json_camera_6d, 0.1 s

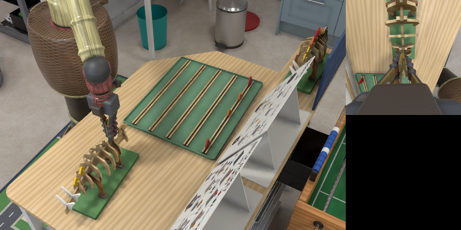R -216 63 1363, 3 70 71, -90 -28 32, 5. Base. Camera 1171, -3 -71 -71
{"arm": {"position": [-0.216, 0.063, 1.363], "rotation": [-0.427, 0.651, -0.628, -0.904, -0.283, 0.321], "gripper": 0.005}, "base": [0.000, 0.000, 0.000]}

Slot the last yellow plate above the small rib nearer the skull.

{"arm": {"position": [-0.216, 0.063, 1.364], "rotation": [-0.427, 0.651, -0.627, -0.904, -0.284, 0.321], "gripper": 0.015}, "base": [0.000, 0.000, 0.000]}
